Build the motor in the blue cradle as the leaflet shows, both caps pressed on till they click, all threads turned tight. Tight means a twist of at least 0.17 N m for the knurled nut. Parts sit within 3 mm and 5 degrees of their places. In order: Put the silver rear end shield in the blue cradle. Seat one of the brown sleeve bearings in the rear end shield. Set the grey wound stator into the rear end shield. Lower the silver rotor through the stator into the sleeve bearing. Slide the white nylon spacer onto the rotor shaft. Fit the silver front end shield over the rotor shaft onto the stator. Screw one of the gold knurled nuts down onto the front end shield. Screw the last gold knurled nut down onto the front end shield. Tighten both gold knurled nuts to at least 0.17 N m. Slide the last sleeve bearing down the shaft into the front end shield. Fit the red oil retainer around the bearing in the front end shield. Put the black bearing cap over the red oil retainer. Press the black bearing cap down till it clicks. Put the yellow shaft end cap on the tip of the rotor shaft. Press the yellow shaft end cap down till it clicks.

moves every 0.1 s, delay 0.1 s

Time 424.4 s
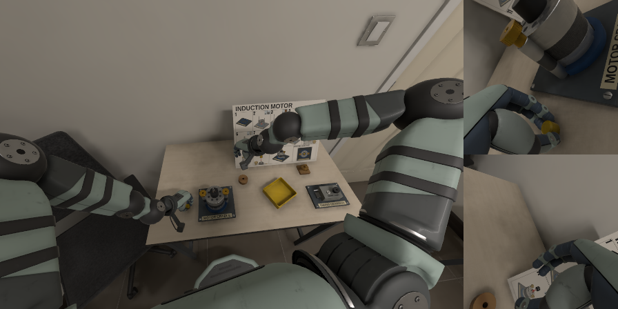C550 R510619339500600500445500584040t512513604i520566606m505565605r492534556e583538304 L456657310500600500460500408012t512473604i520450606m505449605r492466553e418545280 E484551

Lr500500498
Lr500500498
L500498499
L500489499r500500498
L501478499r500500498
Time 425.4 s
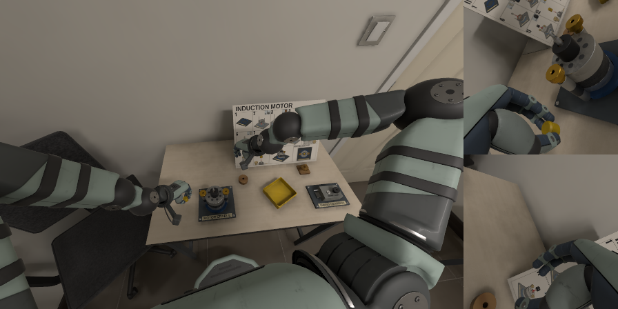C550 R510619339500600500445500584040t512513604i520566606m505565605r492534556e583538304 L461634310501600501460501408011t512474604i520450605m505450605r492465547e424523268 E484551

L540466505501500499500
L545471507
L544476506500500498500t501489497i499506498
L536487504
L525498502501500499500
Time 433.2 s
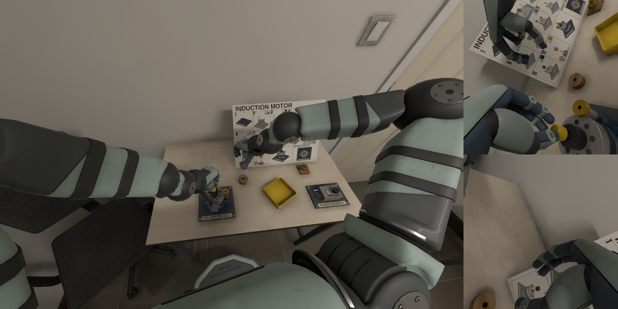C550 R510619339500600500445500584040t512513604i520566606m505565605r492534556e583538304 L485623313502600503460504408004t513469604i520452605m505453605r492467555e448515264 E484551

Lt500497499i500501500m500501500
Lt501493498i500503499m500503499r500499499
Lt500501501i500501500m500499500r500500501
Lr500500501
hold
L498501499
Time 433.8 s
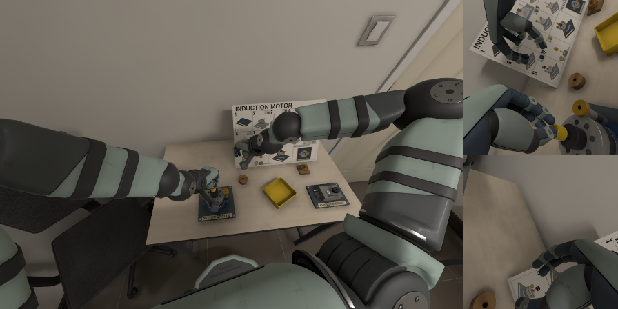C550 R510619339500600500445500584040t512513604i520566606m505565605r492534556e583538304 L485623313502600503460504408002t513468605i520453605m505453605r492466556e448515264 E484551

L497504499
L497506499
L499506499
L499507498
L499508498
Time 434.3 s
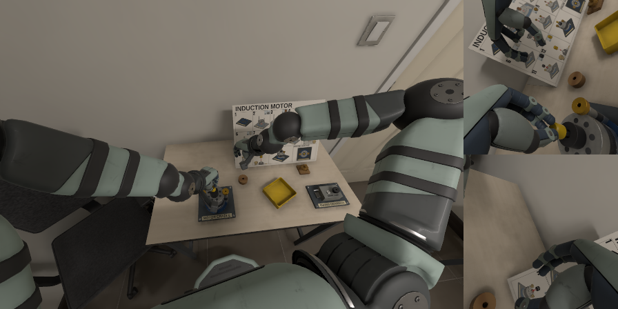C550 R510619339500600500445500584040t512513604i520566606m505565605r492534556e583538304 L485624314503600504460504408003t512469605i520453605m505454604r492466556e447516266 E484551

L499508498
Lt500499499m500498502
L498508497m501497503
hold
hold
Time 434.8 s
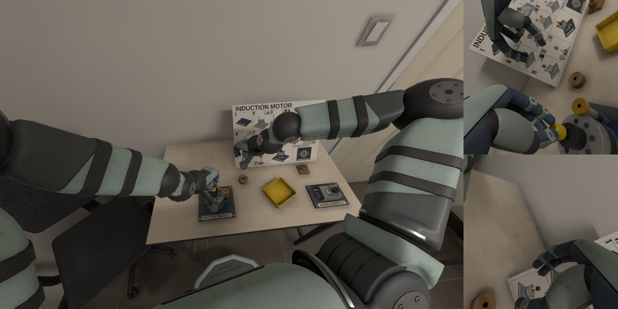C550 R510619340500600500445500584040t512513604i520566606m505565605r492534556e583538305 L485624315503600504460505408003t512470604i520453605m505455603r492466556e447516266 E484551

L500501497m500496504
L501496498500500500500t500496499i500502499m500498502
L501497499t501492498i499504499m500501500r500500498
Lt501492498i499504499m500503498
Lt500502501i500498501m500499500r499500500
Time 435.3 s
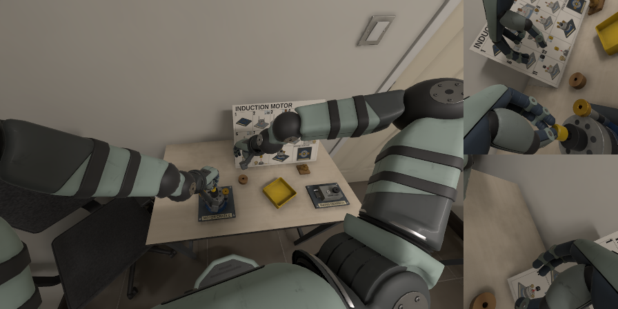C550 R510619339500600500445500584040t512513604i520566606m505565605r492534556e583538304 L485623314503600504460505408000t513465603i519455605m505454605r492466555e448516265 E484551

Lm500498501r500500501
Lt500506501i501496500m500497501
Lt500507501i501494500m500495501
Lt500509500i500491500m500492500
Lt500509500i500491500m500491500
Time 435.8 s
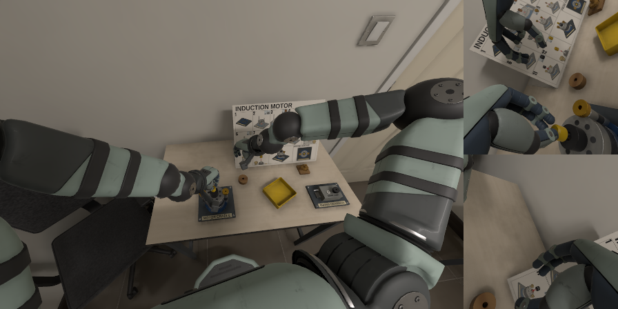C550 R510619339500600500445500584040t512513604i520566606m505565605r492534556e583538304 L485623314503600504460505408006t513470604i520451605m505451605r492466555e448516265 E484551

hold
hold
hold
Lt500501500
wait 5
L499499499
hold
hold
L499506498
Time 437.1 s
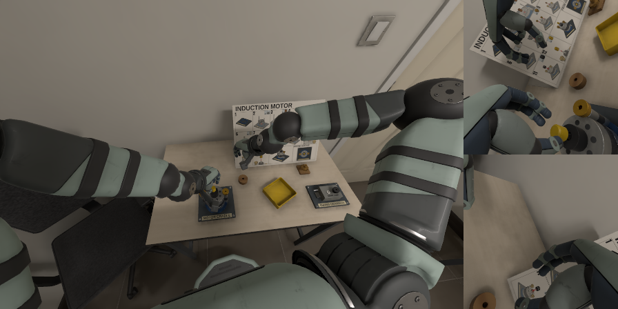C550 R510619339500600500445500584040t512513604i520566606m505565605r492534556e583538304 L485623314503600504460505408024t513479604i520442605m505442605r492466555e448515265 E484551

L500512497
L500510498
hold
hold
L499499498
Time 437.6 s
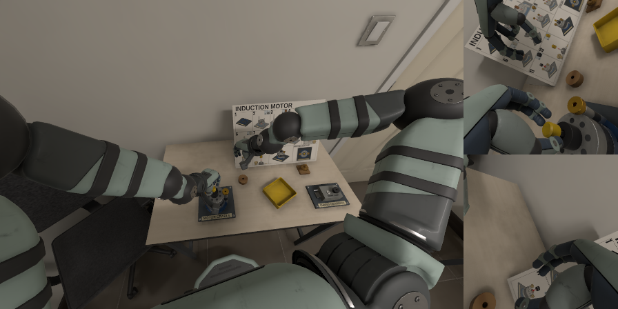C550 R510619339500600500445500584040t512513604i520566606m505565605r492534556e583538304 L485627314503600504460505408024t513479604i520442605m505442605r492466555e448518267 E484551

hold
hold
Lt500497500i500503500m500504500
Lt500495500i500505500m500506500
hold
Lt500496500i500505500m500506500
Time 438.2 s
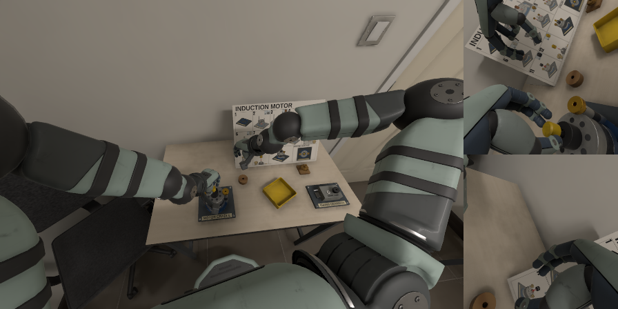C550 R510619339500600500445500584040t512513604i520566606m505565605r492534556e583538304 L485627314503600504460505408017t513476604i520446605m505447606r492466555e448518267 E484551

Lt500501500i500505500m500506500
Li500505500m500501499
Li500505500
Lt500499500i500503500m500501499
Lt500496499i499500499m500504499
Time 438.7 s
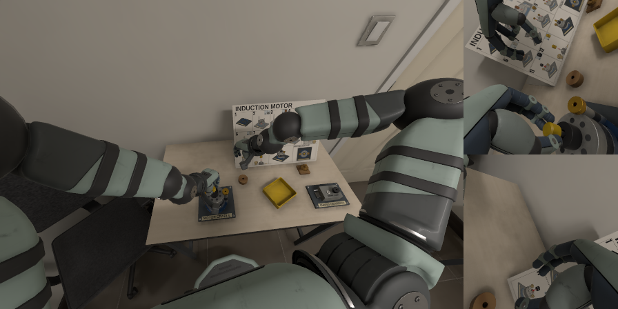C550 R510619339500600500445500584040t512513604i520566606m505565605r492534556e583538304 L485627314503600504460505408014t513477605i520451606m506449605r492466555e448518267 E484551

Lr500500499
hold
Li500501500m500502500r500500498
hold
hold
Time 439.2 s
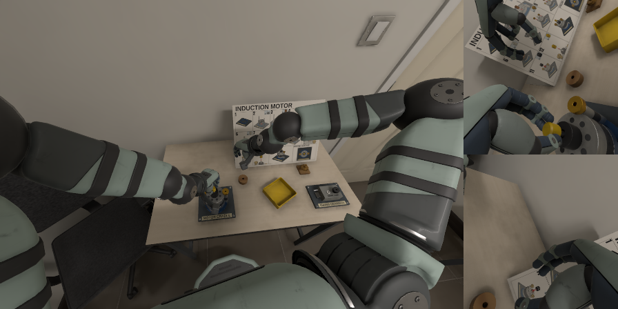C550 R510619339500600500445500584040t512513604i520566606m505565605r492534556e583538304 L485627314503600504460505408013t513476604i520450605m506450606r492466554e448518267 E484551

hold
L499497498
L499495498
hold
L500498499
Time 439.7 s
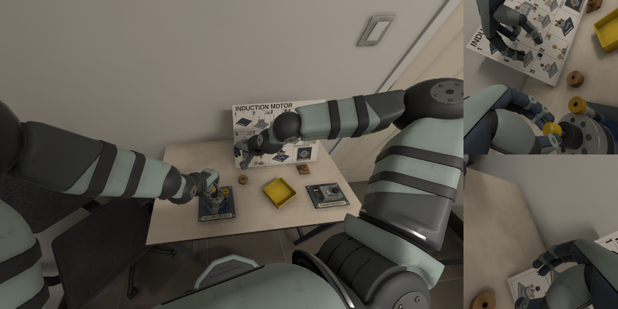C550 R510619339500600500445500584040t512513604i520566606m505565605r492534556e583538304 L485626314503600504460505408013t513476604i520451606m506450606r492466553e448517266 E484551

hold
hold
L499502498
L499504498
hold
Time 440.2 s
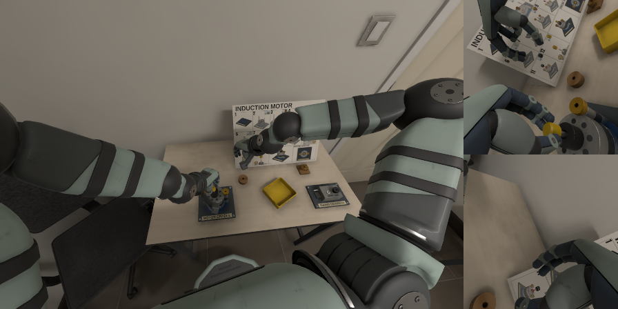C550 R510619339500600500445500584040t512513604i520566606m505565605r492534556e583538304 L485626314503600504460505408013t513476604i520451606m506450606r492466553e448517267 E484551

L500501499
hold
hold
Lt500498500
Lt500499500i500501500m500501500
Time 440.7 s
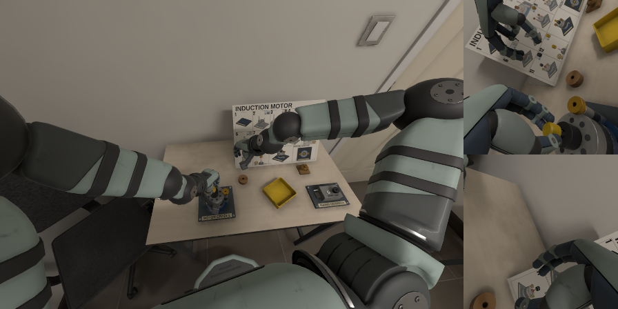C550 R510619339500600500445500584040t512513604i520566606m505565605r492534556e583538304 L485627314503600504460505408013t513476604i520451606m506450606r492466553e449518267 E484551

Lt500501500i500499500m500499500
hold
Lt500501500i500498500m500499500
Lt500501500i500498500m500499500
Lt500503500i500497500m500496500
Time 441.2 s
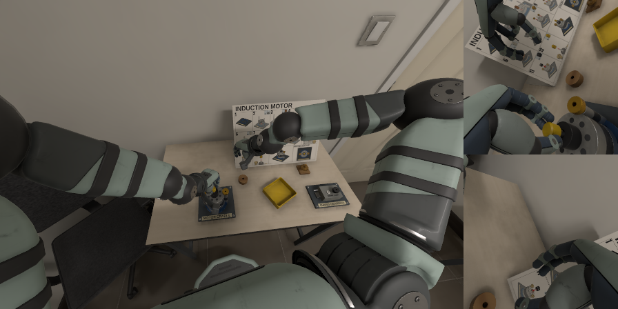C550 R510619339500600500445500584040t512513604i520566606m505565605r492534556e583538304 L485627314503600504460505408016t513477605i520449606m506449606r492466553e449518267 E484551

Lt500504500i500494500m500493500r500500501
Lt500503500i500494500m500494499
Lt500501500r500500502
Lt500498500
hold
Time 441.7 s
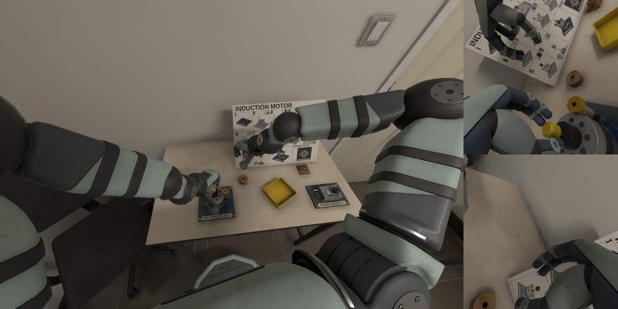C550 R510619339500600500445500584040t512513604i520566606m505565605r492534556e583538304 L485627314503600504460505408025t513480605i520442606m506442605r492466555e449518267 E484551

hold
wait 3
L499495499
L499490499
L499487498
L500486498
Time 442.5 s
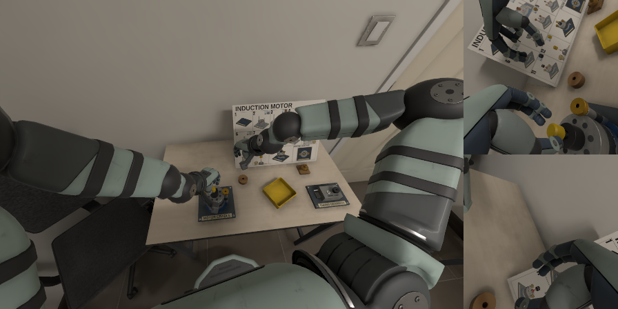C550 R510619339500600500445500584040t512513604i520566606m505565605r492534556e583538304 L485624314503600504460505408024t513479605i520442606m506442605r492466555e448516265 E484551

L500491498
L500496499
hold
hold
hold
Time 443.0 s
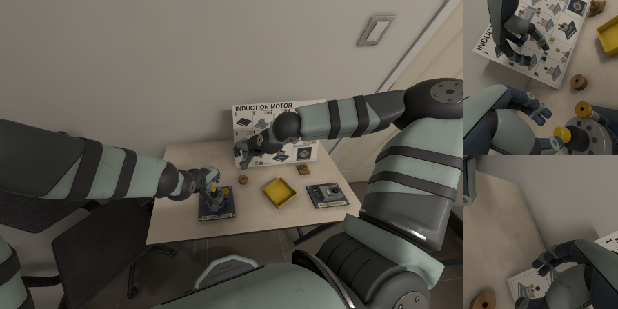C550 R510619339500600500445500584040t512513604i520566606m505565605r492534556e583538304 L485621314503600504460505408024t513479605i520442606m506442605r492466555e448514263 E484551

hold
Lt513495500i501492501m500496501r500500501
Lt533480494i502471498m500481504r500501513
Lt542464481i502451486m499452497r497479540
Lt530452468i501452480m498442485r494436540
Lt503451463i500467479m498453479r494418515
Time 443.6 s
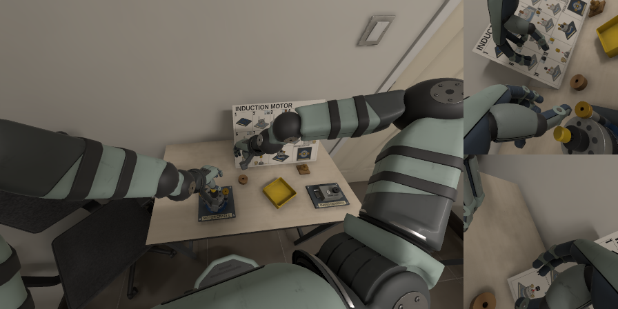C550 R510619339500600500445500584040t512513604i520566606m505565605r492534556e583538304 L485621314503600504460505408037t557447589i522396596m505397604r489447596e448514263 E484551

Lt490466473m498479486r496432486
Lt491485489i499499498m499492492r500474488
Lt496499500i497508507m499503502r500494495
Lt498512508i493530518m499532515r501519511
Lt491523511i493555518m500573505r503557510
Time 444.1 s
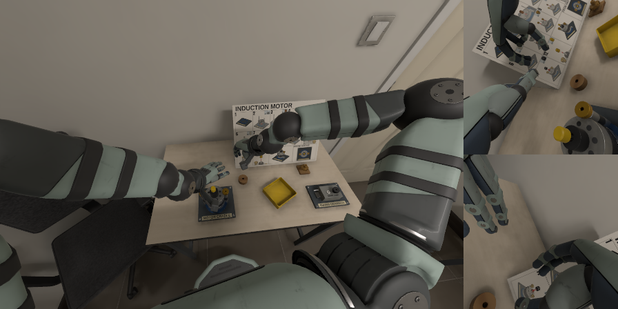C550 R510619339500600500445500584040t512513604i520566606m505565605r492534556e583538304 L485621314503600504460505408015t549418567i518396597m503384596r486388591e448514263 E484551

Lt481533506i496561509m502578474r505577482
Lt474536496i499540500m503552458r505560460
Lt479527493m502518468r503526462
Lt489515495i500504499
Lt495505498i500502499m500501496r500501494
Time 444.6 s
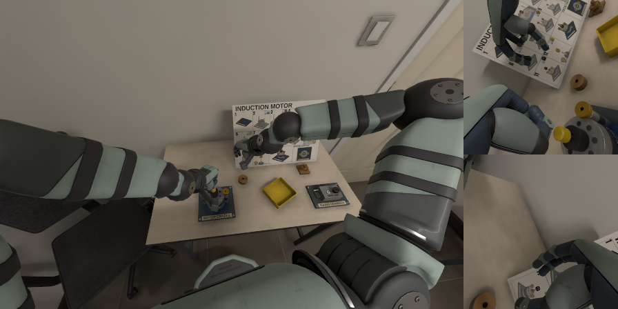C550 R510619339500600500445500584040t512513604i520566606m505565605r492534556e583538304 L485621314503600504460505408000t521461569i514457606m505463564r492466560e448514263 E484551

L499500499501500500500t498502499i500503499r500500496
L498501497505500498500
L497503496508500496500t499501500
L498502496507500497500
Lt499500500
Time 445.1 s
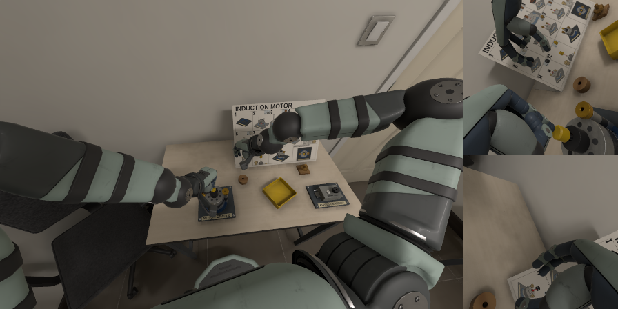C550 R510619339500600500445500584040t512513604i520566606m505565605r492534556e583538304 L485622313506599512461514409000t519463568i515460604m505464562r492466556e446515264 E484551

hold
Lt499500500
L499500500
L499502501
L499504502
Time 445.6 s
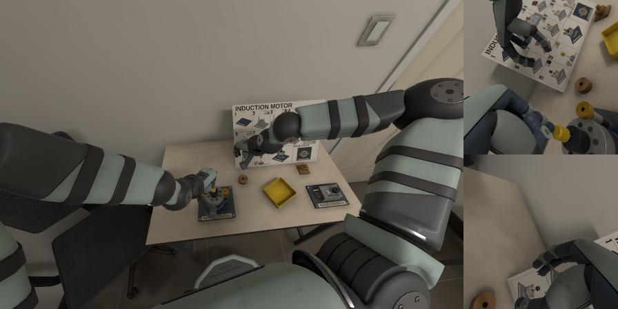C550 R510619339500600500445500584040t512513604i520566606m505565605r492534556e583538304 L485623314506599513461514409000t518463568i515460604m505464562r492466556e446516265 E484551

L499506501
L499507500
L499507499
L499509498
hold
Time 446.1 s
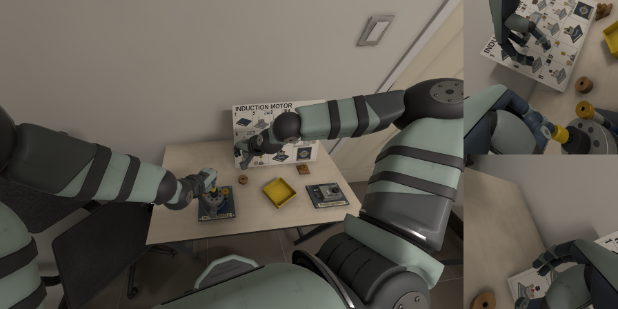C550 R510619339500600500445500584040t512513604i520566606m505565605r492534556e583538305 L485624315507599514461516409000t518463568i515462604m505464562r492466556e446518268 E484551

L498509497
hold
hold
L498510497498500501500
L498511497497500501500i499497501
hold
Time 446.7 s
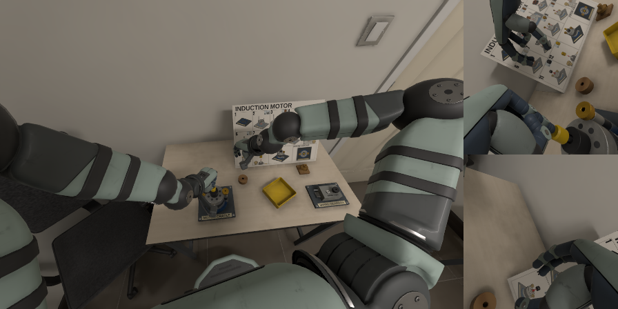C550 R510619340500600500445500584040t512513604i520566606m505565605r492534556e583538305 L485624316507599514461516409000t518463568i515462604m505464562r492466556e446518268 E484551

hold
L497513495
L497514495497501502500i499496501
hold
L497514495i499495502
L497514495498500502500
hold
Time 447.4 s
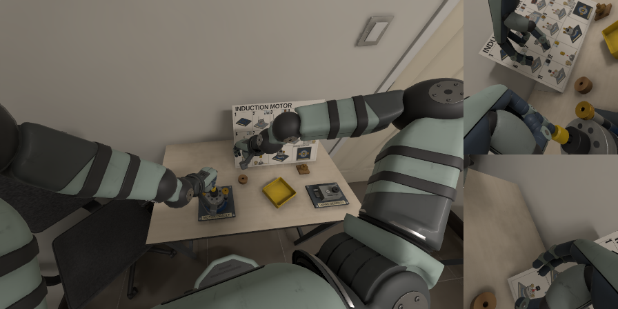C550 R510619340500600500445500584040t512513604i520566606m505565605r492534556e583538305 L485625316507599513461515409000t518464568i515462604m505464562r492466556e446518268 E484551

Li499494502
hold
L496516495i499494502
L496517495i499493502
Li499492502
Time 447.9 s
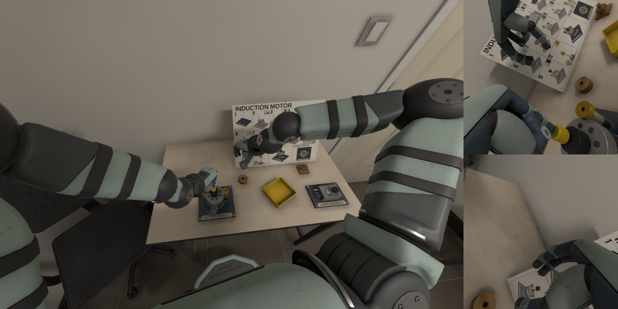C550 R510619340500600500445500584040t512513604i520566606m505565605r492534556e583538305 L485625316507599514461515409000t518463568i515462604m505464562r492466556e446518269 E484551

hold
Li499492502
hold
L497516495
L498510496
L498503497
L499494498i498491502
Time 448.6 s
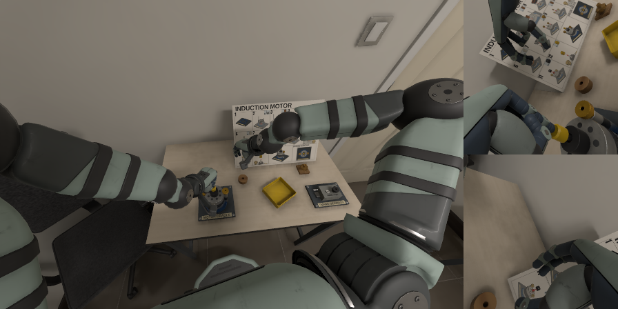C550 R510619340500600500445500584040t512513604i520566606m505565605r492534556e583538305 L485624315506599512460514409000t518463568i515460604m505464562r492466556e446517268 E484551

L501486499
L502486499i499498500
L500493497500500500500i500503499
hold
Li500501500
